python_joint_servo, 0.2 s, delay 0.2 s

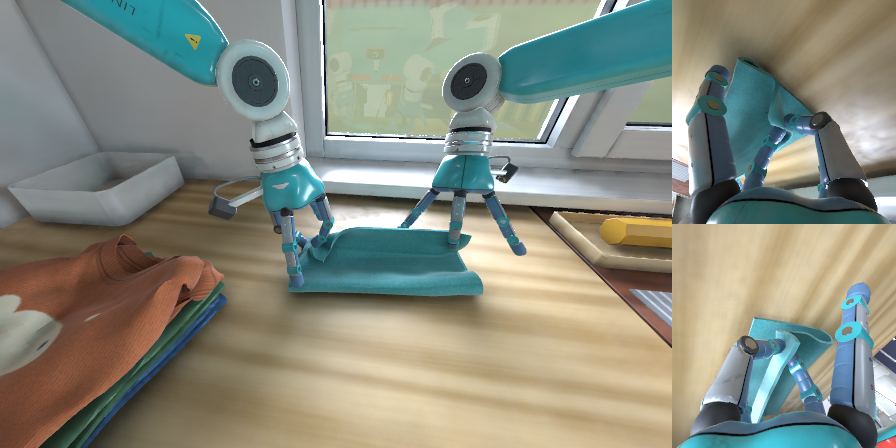R joints 74 37 -84 72 105 -85 -107, 452 -180 34, -40 4 -92, -81 45 37, 0, tips 0 -7 120, 83 0 119, 0 4 119, -83 0 119. L joints 95 29 -110 88 -73 42 150, 448 39 35, -4 -23 -97, 14 96 -23, 1, tips 0 8 121, 75 0 122, 0 -6 119, -75 0 122. Torso joints 399. Base. Head 0 35. Camera 165 0 268, 82 0 -58, 0 -100 0
right.servo_j([1.299, 0.649, -1.470, 1.249, 1.827, -1.482, -1.863])
right.gripper.move(0.000)
right.move_thumb(0.000, -0.007, 0.120)
right.move_index(0.083, 0.000, 0.119)
right.move_middle(0.000, 0.004, 0.119)
right.move_ring(-0.083, 0.000, 0.119)
left.servo_j([1.651, 0.502, -1.919, 1.534, -1.277, 0.737, 2.610])
left.gripper.move(0.001)
left.move_thumb(0.000, 0.008, 0.121)
left.move_index(0.075, 0.000, 0.122)
left.move_middle(0.000, -0.006, 0.119)
left.move_ring(-0.075, 0.000, 0.122)
torso.move(0.399)
base.move(0.000, 0.000, 0.000)
head.move(0.002, 0.612)

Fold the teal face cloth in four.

right.servo_j([1.285, 0.632, -1.467, 1.215, 1.849, -1.506, -1.885])
right.move_thumb(0.000, 0.005, 0.112)
right.move_index(0.085, 0.000, 0.118)
right.move_middle(0.000, -0.014, 0.106)
right.move_ring(-0.084, 0.000, 0.118)
left.servo_j([1.659, 0.487, -1.941, 1.553, -1.312, 0.723, 2.627])
left.gripper.move(0.000)
left.move_thumb(0.000, -0.004, 0.113)
left.move_index(0.076, 0.000, 0.122)
left.move_middle(0.000, 0.010, 0.109)
left.move_ring(-0.076, 0.000, 0.122)
head.move(0.002, 0.614)
